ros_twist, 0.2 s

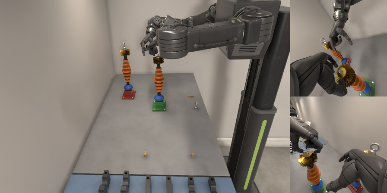R 462 -175 300, -29 50 -82, 87 50 0, 47, tips 13 -1 105, 12 79 106, 6 36 62, -8 34 55, -18 33 50. L 419 -68 308, -4 -6 -100, -76 65 0, 23, tips 13 -15 91, 14 -63 92, 6 -37 58, -8 -35 52, -18 -34 46. Base. Camera 412 975 663, 7 -87 -49, -100 -5 -4

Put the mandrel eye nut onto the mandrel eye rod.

right_twist: {linear: {x: 0.000, y: 0.000, z: 0.000}, angular: {x: 0.00, y: 0.00, z: 0.00}}
right_gripper: {position: 0.047}
right_thumb: {thumb_x: 0.000, thumb_y: 0.000, thumb_z: 0.000}
right_index: {index_x: 0.000, index_y: 0.000, index_z: 0.000}
right_middle: {middle_x: 0.000, middle_y: 0.000, middle_z: 0.000}
right_ring: {ring_x: 0.000, ring_y: 0.000, ring_z: 0.000}
right_little: {little_x: 0.000, little_y: 0.000, little_z: 0.000}
left_twist: {linear: {x: 0.000, y: 0.000, z: 0.000}, angular: {x: 0.00, y: 0.00, z: 0.00}}
left_gripper: {position: 0.033}
left_thumb: {thumb_x: 0.009, thumb_y: 0.008, thumb_z: 0.005}
left_index: {index_x: -0.001, index_y: -0.011, index_z: 0.005}
left_middle: {middle_x: 0.000, middle_y: 0.000, middle_z: 0.008}
left_ring: {ring_x: 0.000, ring_y: -0.002, ring_z: 0.009}
left_little: {little_x: 0.000, little_y: 0.000, little_z: 0.000}
cmd_vel: {linear: {x: 0.000, y: 0.000}, angular: {z: 0.00}}
